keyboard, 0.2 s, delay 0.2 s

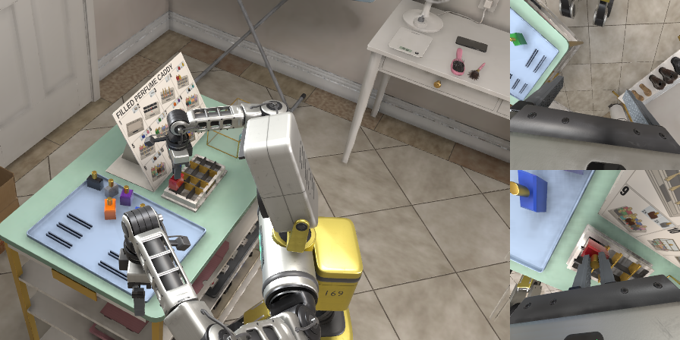R -93 1347 1375, 0 100 0, -33 0 95, 15. L -116 1099 761, 0 100 0, 4 0 -100, 110. Base. Camera 2207, 8 69 72, 99 -12 0

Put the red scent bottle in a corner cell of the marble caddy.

R> f5 x15
